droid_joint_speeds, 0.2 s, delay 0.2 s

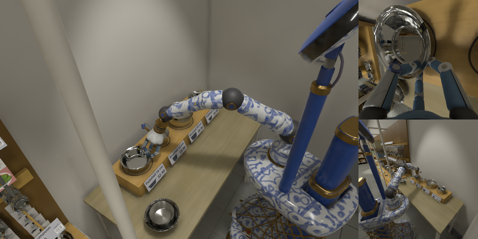R joints -52 51 -12 69 -140 -42 -58, 487 542 131, 8 50 -86, -18 -85 -50, 6, tips 0 -2 143, 12 9 148, -12 10 148. Torso joints 528. Camera -367 872 1107, 65 -41 -65, -57 -82 -5

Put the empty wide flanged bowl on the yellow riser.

[0.00, 0.00, 0.00, 0.00, 0.00, 0.00, 0.00, 0.93, 0.000, -0.013, 0.001, 0.016, 0.011, 0.000, -0.014, 0.011, 0.000, 0.000]
